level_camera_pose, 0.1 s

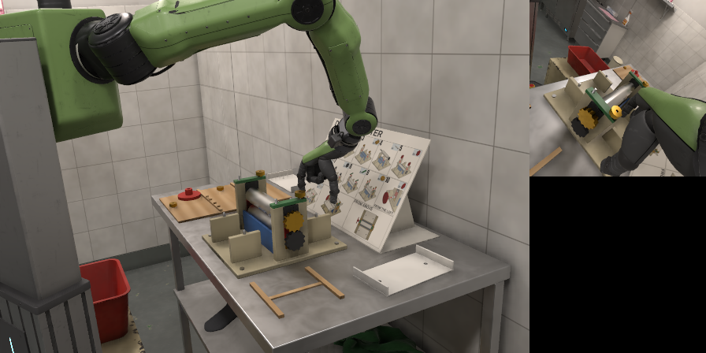R 102 362 1060, 0 100 5, -69 -4 72, 52, tips 15 4 124, 13 97 124, 7 44 74, -10 40 66. Base. Camera 533, -2 28 96, 100 6 0
R525591515500600505431496572052t500500500i500500500m500500500r500500500 B500500500

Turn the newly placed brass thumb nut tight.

R526591512496600506431493572047t500501500i500491502r500501500
